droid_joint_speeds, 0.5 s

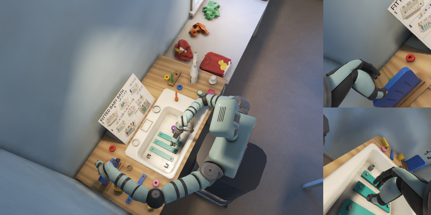R joints 54 23 -53 116 79 -91 32, 353 72 103, 0 0 -100, 17 99 0, 28, tips 13 19 105, 18 59 105, 3 59 105. L joints 104 81 -100 68 122 -56 22, 633 461 280, 0 1 -100, -100 0 0, 35, tips 13 -15 104, 18 -63 105, 4 -63 105. Torso joints 228. Base. Camera 93 508 1597, 29 -37 -88, -87 -48 -8

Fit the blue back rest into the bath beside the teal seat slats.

[0.00, 0.00, 0.00, 0.00, 0.00, 0.00, 0.00, 0.65, 0.000, 0.000, 0.000, 0.000, 0.000, 0.000, 0.000, 0.000, 0.000, -0.19, -0.03, 0.01, 0.04, -0.09, 0.22, -0.03, 0.56, 0.000, 0.000, 0.000, 0.000, 0.000, 0.000, 0.000, 0.000, 0.000, 0.000, 0.000, 0.000, 0.000]
